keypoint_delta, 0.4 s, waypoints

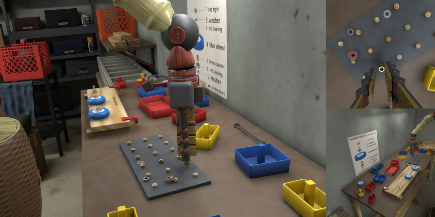R 31 331 663, 0 100 0, 18 0 98, 18. Base. Camera 387, -2 31 95, 100 7 0

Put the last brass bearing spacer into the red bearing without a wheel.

R500500503 B500500500
